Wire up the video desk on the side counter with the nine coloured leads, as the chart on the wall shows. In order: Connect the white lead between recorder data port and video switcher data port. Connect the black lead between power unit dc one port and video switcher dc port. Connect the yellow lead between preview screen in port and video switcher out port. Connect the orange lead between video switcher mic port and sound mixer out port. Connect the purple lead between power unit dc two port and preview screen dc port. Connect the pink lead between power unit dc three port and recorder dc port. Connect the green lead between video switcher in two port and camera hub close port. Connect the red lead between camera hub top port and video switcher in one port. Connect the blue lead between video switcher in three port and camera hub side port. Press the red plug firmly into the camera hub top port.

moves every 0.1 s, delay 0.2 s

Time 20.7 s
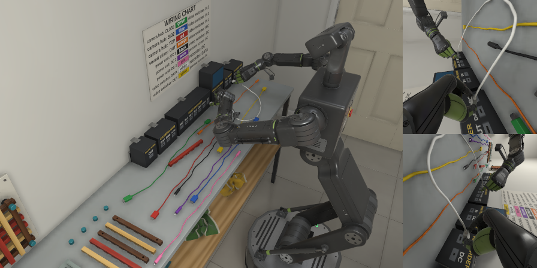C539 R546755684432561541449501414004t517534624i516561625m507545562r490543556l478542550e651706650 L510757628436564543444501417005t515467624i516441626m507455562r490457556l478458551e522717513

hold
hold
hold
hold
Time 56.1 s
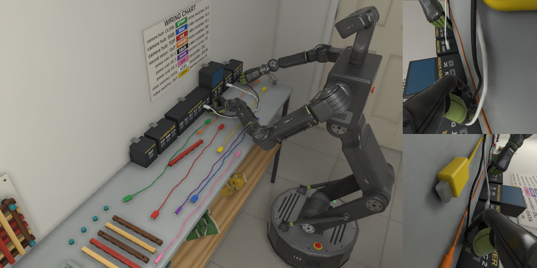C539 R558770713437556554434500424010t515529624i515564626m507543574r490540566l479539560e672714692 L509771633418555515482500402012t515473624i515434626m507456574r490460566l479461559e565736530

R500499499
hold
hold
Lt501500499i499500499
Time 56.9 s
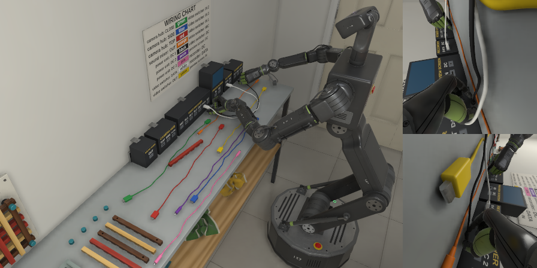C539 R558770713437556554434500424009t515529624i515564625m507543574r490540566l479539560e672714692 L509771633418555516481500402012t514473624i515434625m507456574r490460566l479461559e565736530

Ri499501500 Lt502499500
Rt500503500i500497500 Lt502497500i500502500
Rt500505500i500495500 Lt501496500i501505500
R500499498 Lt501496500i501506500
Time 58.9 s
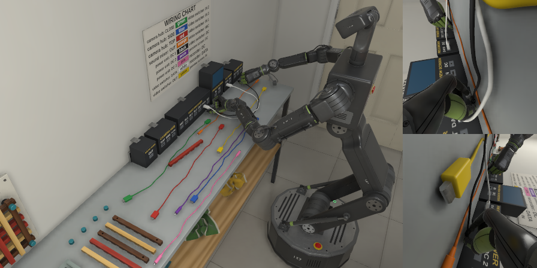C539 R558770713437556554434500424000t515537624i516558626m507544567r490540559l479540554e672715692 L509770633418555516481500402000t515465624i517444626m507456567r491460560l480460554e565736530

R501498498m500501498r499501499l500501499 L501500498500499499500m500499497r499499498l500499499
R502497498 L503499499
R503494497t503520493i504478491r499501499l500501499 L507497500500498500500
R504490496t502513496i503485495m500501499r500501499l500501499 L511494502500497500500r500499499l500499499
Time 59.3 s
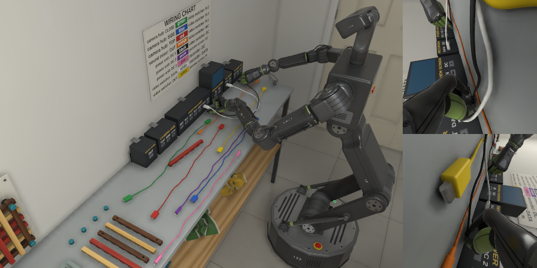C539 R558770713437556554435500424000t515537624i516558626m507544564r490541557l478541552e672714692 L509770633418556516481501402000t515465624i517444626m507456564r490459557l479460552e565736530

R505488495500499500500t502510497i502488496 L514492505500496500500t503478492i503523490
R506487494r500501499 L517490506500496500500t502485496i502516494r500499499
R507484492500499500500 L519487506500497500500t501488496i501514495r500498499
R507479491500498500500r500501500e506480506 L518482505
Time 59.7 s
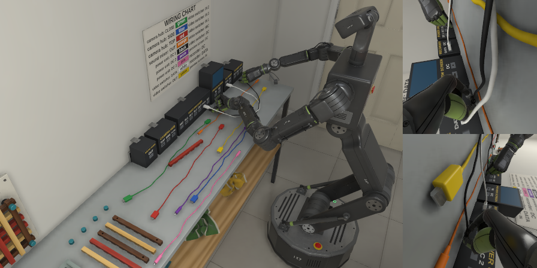C539 R560767711437556554435500424001t515536624i516558626m507546563r490542556l478542551e675709694 L514768634418556512486500401000t515465624i517444626m507455563r490459556l478459551e568739533

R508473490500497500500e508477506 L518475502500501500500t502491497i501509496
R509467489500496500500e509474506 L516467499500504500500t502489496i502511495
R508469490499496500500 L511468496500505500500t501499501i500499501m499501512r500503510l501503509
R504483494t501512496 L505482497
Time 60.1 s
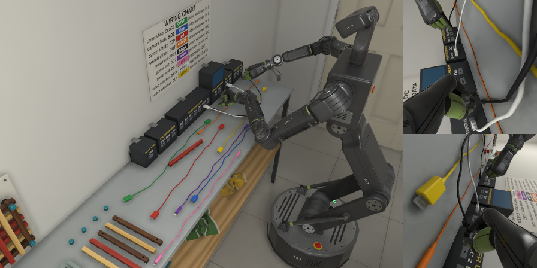C539 R563757708435556552438500422001t515536624i516558626m507546563r490543556l478542551e679698697 L522759636418556511486500401000t514460623i517451624m507455563r490457556l478458551e567738533

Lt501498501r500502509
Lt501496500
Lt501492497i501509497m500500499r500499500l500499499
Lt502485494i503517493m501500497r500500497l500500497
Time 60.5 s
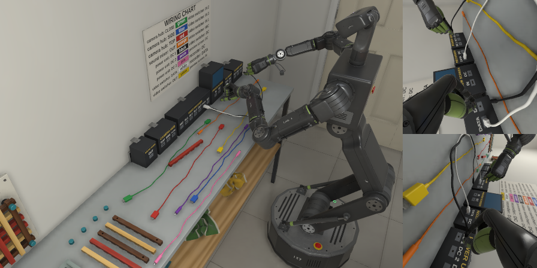C539 R565751706434556549440500420001t515536624i516558626m507546563r490543556l478542551e681696697 L524753636418556514483500401000t514461625i517448626m506456574r490460566l479462560e565736532

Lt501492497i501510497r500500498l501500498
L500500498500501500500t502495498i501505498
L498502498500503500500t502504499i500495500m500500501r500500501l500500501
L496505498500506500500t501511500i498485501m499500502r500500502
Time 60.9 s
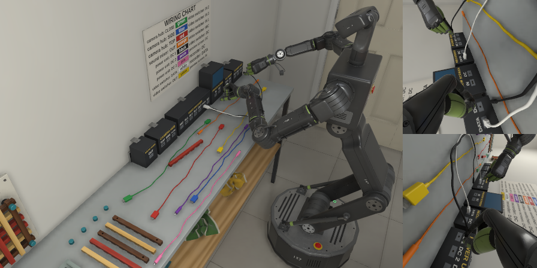C539 R565751706434556549440500420001t515536624i516558626m507546563r490543556l478542551e681696697 L524753636418556514483500401000t514459624i517450625m507456572r490460564l479461558e565736532

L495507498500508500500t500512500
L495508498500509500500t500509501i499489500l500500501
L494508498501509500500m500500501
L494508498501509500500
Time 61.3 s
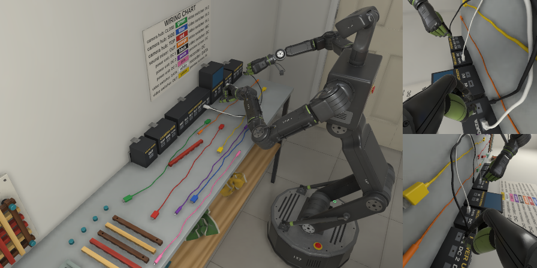C539 R565751706434556549440500420001t515536624i516558626m507546563r490543556l478542551e681696697 L523756636420556522473500404008t515469624i515437626m506456574r490460565l479461559e563734528

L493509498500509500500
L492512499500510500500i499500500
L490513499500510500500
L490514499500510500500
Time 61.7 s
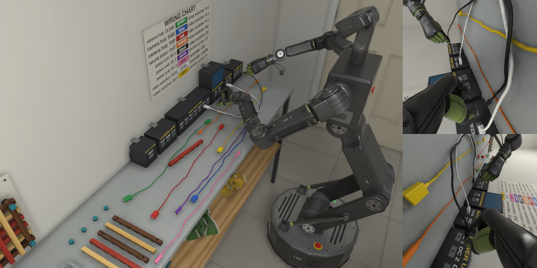C539 R565751706434556549440500420001t515536624i516558626m507546563r490543556l478542551e681696697 L520761637424556533460500408011t515472624i516435625m506456575r490460566l479461559e560729525

L491514500501510500500
L493512499501507500500
L496510499500504500500
L500508499t500499500
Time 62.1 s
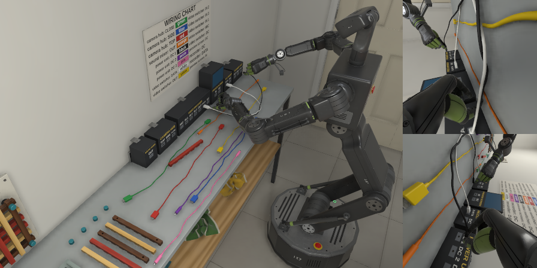C539 R565751706434556549440500420001t515536624i516558626m507546563r490543556l478542551e681696697 L515768637429555544447500415011t515472624i515435625m506456575r490460566l479461559e554719527

L501504499
hold
hold
hold
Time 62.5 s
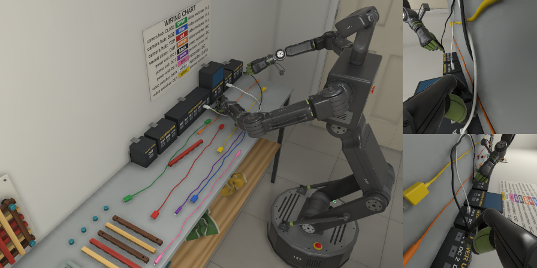C539 R565751706434556549440500420001t515536624i516558626m507546563r490543556l478542551e681696697 L515771637431556546445500416011t515471624i515435625m506456575r490460566l479461559e553717528

L501501499
hold
L501500498
hold
Rt503512496 Li500501500
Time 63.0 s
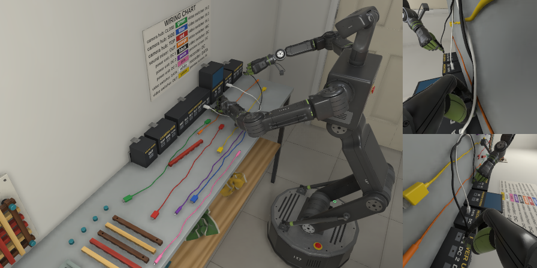C539 R565751706434556549440500420001t515536624i516558626m507546563r490543556l478542551e681696697 L514771637431556546445500416010t514471624i515435625m506456575r490460566l479461559e553717528

Lt501501500
Lt501496500i500505500
Li501505500
Li501506500
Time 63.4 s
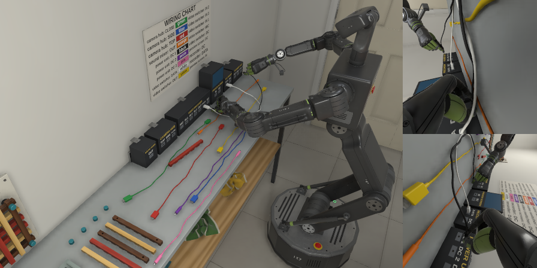C539 R565751706434556549440500420001t516536624i516558626m507546563r490543556l478542551e681696697 L515771637431556546445500416010t514471624i515435625m506456574r490460566l479461559e553717528

Lt501496500i501507500
Lt501496500i501507499
Lt500496500i501508499
L501501498t500499500i501506499
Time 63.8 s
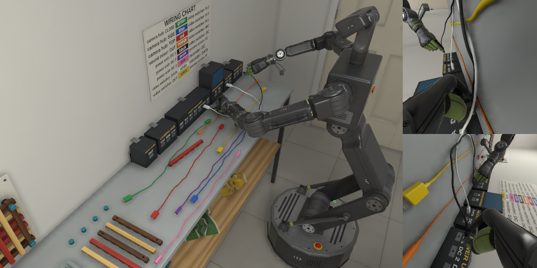C539 R565751706434556549440500420001t516536624i516558626m507546563r490543556l478542551e681696697 L515771637431556546445500416003t515466624i515439626m506456574r490460566l479461559e553717528

Rt501512496 Lt501491497i502513496m500500498r500500499l500499499
Lt502481493i504522491m500500497r500500497l501500498
Lt503475490i505528488m500500497l501500497
Li505527488m500500497r500500497l501500497
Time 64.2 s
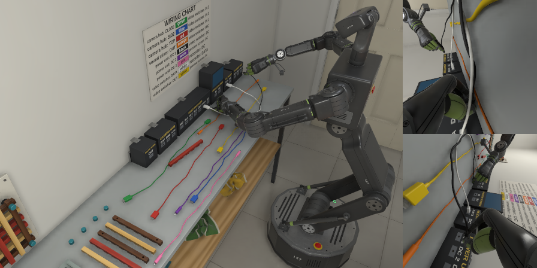C539 R565751706434556549440500420001t516536624i516558626m507546563r490543556l478542551e681696697 L515771637431555546445500416000t515464624i516442626m506456573r490460565l479461558e553717528

Lm500500497r500500497
Lm500500497l500500498
Lm500500497r500500497l500500498
hold
Lt503476490m500500497r500500497l500499498
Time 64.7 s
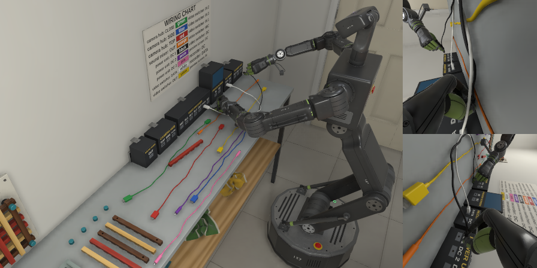C539 R565751706434556549440500420001t516536624i516558626m507546563r490543556l478542551e681696697 L515771637431555546445501416000t515464624i516443626m506456568r491460560l479461554e553717528

hold
hold
L501499498m500500497r499499499l500499498
Rt500512497 L501496498
L503490498
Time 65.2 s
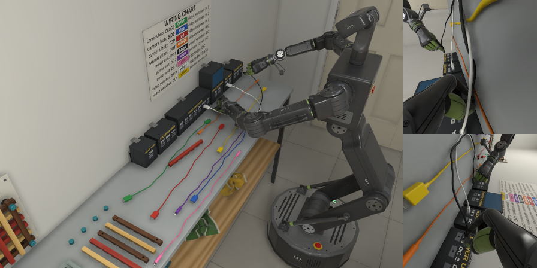C539 R565751706434556549440500420001t516536624i516558626m507546563r490543556l478542551e681696697 L515771637431555546445500416000t514464624i516443626m506456566r491460558l479460553e553717528

R501496498 L505483497t502483494i503520492m500499498r500499499l500499499
R501494498 L508476496500499500500t502489497i502514495
R501492498 L511471495500498500500r500499499
R502488497500499500500 L512466494500497500500r500498499
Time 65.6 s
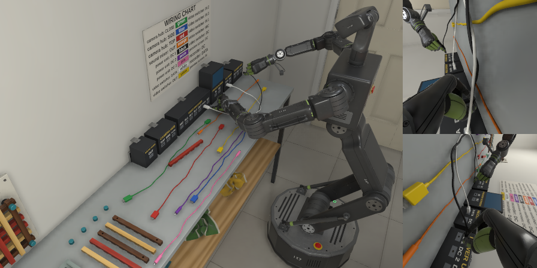C539 R565751706434556549440500420001t515536625i516558626m507546563r490543556l478542551e681696697 L516766637431556545445500416000t514464624i516443626m506455563r490459557l478459551e554718525

R503482496 L513462493
R505473495500498499500 L512459492
R507467493499497499500 L511456492500500499500
R509463492499496499500 L511455491
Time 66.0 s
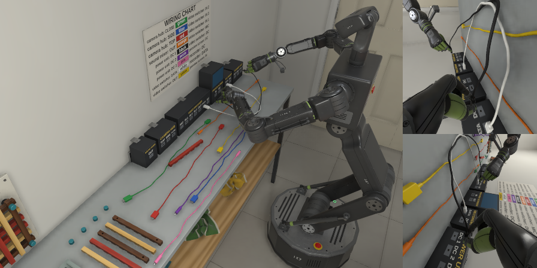C539 R566745705433556549441500419001t515536625i516558626m507546563r490543556l478542551e683691698 L521751634429556543448500415001t515465625i516443626m506455562r490457556l478458551e553716519

R509460491499496499500e512485501 L511453490499501499500
R509459491499496500500t501513495i502487495e510484500 L511453490499501499500e496485497
R509460491499496500500t501512496i502488496 L510454491499501499500t501486496i502515495e494477496
R508464492499496499500 L510460491499501498500
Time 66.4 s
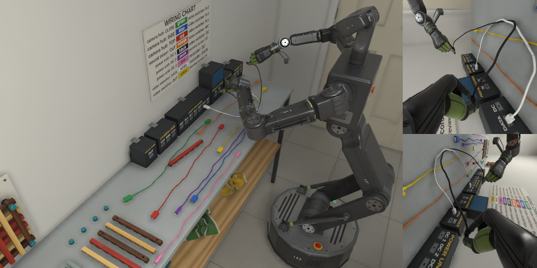C539 R569728702431558544445499416001t515536625i516558626m507546563r490543556l478542551e689685698 L526731631430557543447500415001t515465625i516443626m506455562r490457556l478458551e551708516

R507467493499497499500t501513495i502487495 L508463492t502484494i503517493m500500501
R505477495500498499500t501512496i502488496 L506475494t501488496i502514495
R503486496500498500500 L503484497
R501493497500499500500 L502492498
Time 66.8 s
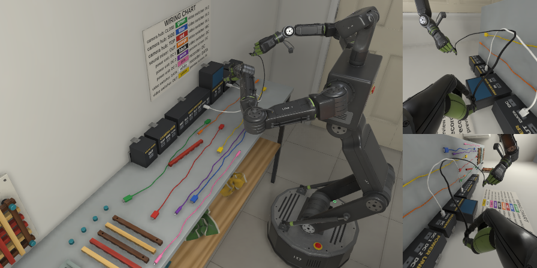C539 R573714699430559540450499414001t515536624i516558626m507546563r490543556l478542551e692681697 L530714627431558543446500416001t515465625i516444626m506455562r490457556l478458551e549699514

hold
hold
hold
hold
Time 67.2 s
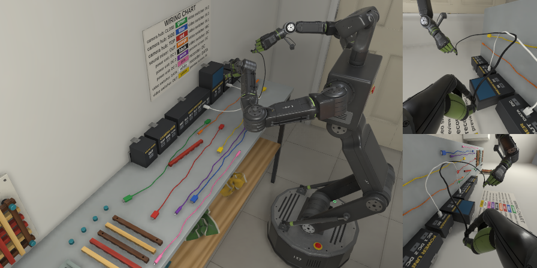C539 R573712699430559539451499413001t515536624i516558626m507546563r490543556l478542551e692681697 L530712627431559543447500415001t515465625i516443626m506455563r490457556l478458551e549698514

hold
L499499498
hold
hold
L501499499
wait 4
R499504500 L499504499500501500500
R497510501500499500500 L497511500
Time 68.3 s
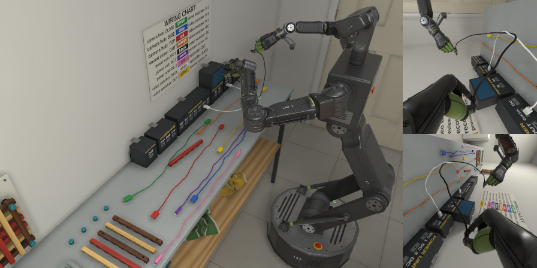C539 R573712699430559539451499413001t515536624i516558626m507546563r490543556l478542551e692681697 L530712627431559543447500415001t515465625i516443626m506455563r490457556l478458551e549698514

R494520503 L493522502500501500500
R492529504501498501500 L491530505501502500500
R490537506501497501500e486515501 L489538506501503501500
R488541507501497501500 L488542506
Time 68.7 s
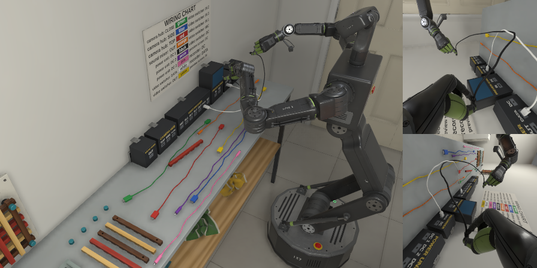C539 R571717700429559539452499412001t515536624i516558626m507546563r490543556l478542551e690683698 L528717628432559544445500416001t515465625i516443626m506455563r490457556l478458551e549701514

R488541507 L487542506500502500500
R489540506501499500500 L487540506
R489537506 L488538506
R488535506e479522496 L488536506501500501500
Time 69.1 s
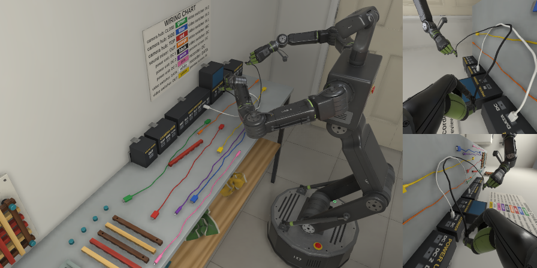C539 R566735703427558536455499411001t515536624i516558626m507546563r490543556l478542551e684692698 L523736631433558547442500418001t515465625i516443626m506455563r490457556l478458551e551708516

R489531506e481520495 L489532505
R491525505e484521494 L490526504t502488496
R494518502 L494519503
R497511501 L497510501500500500500
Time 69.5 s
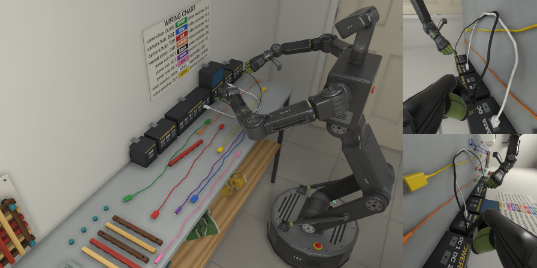C539 R560752707427558536456499410001t515536624i516558626m507546563r490543556l478542551e674704696 L516753635433558547442500419001t514465625i516443626m506455563r490457556l478458551e553715522

L499504499
hold
R500498498 L501499499
hold
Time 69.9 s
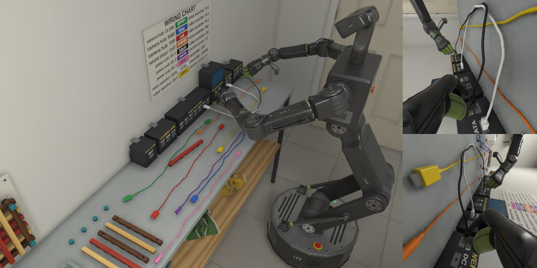C539 R558757708427558536456499410001t515536624i516558626m507546563r490543556l478542551e673707695 L515758635434558547442500419001t515465624i516444626m506455563r490457556l478458551e553716523

L501499499
hold
hold
hold
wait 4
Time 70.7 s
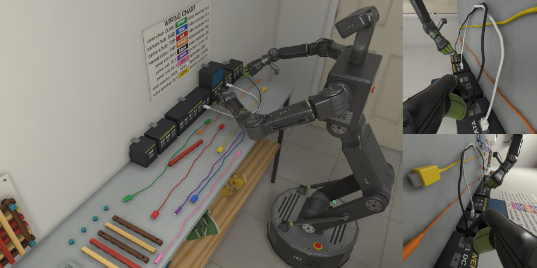C539 R558757707427558536456499410001t515536624i516558626m507546563r490543556l478542551e673706695 L515758636433558547442500419001t515465624i516444626m506455563r490457556l478458551e553716523

hold
R500501500t501513496i502486495 L500501500t501486496i503515494
R498504501 L498503501i503516494
R495506502 L496505503500501500500
R494506503500500501500 L495505504
R494503503e491512495 L495503503
R496501502e492510496 L496500502
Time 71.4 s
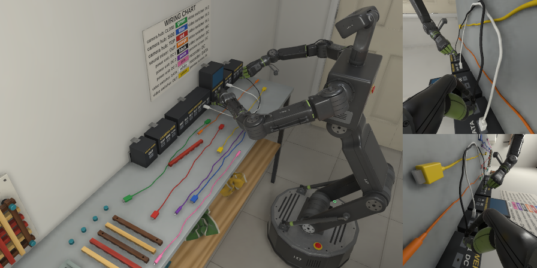C539 R557759709426557536456499410001t515536624i516558626m507546563r490543556l478542551e670709693 L513760637434558548441500419001t514466625i517444626m506455563r490457556l478458551e553717526

R497499501 L497498501
R498498501 L497498500
R498498501 L498499500
R498498500t502515495i503485494 L499499500
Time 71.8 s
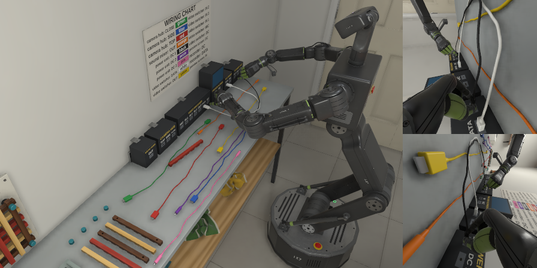C539 R555760710426557536456499410001t515536624i516558626m507546563r490543556l478542551e668712692 L511761638434558548441500419001t514466625i517444626m506455563r490457556l478458551e554717528

R498498501t502518494i503482493 L499499500
R497498501t502520492i504479491
R497498501t502523490i504477490 L499499500t502482494i502518493
R497498501t502525489i505475489 L499499501t502485495i502515494
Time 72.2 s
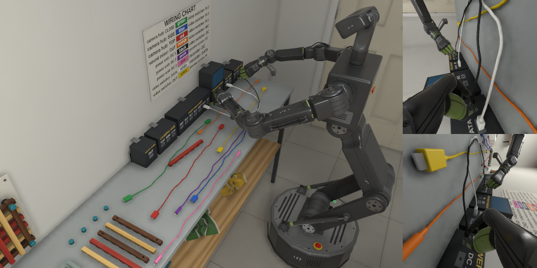C539 R554760710426557536456499410000t516536624i516558626m507546563r490543556l478542551e667712692 L510761638434558548441500419001t515466625i517444626m506455563r490457556l478458551e554718529

Rt503528487i506472486 L498499501t502482494i503517493
Rt502527488 Lt502479493i504520492
R497499502 Lt501477491i504523490
Lt502474489i505525488
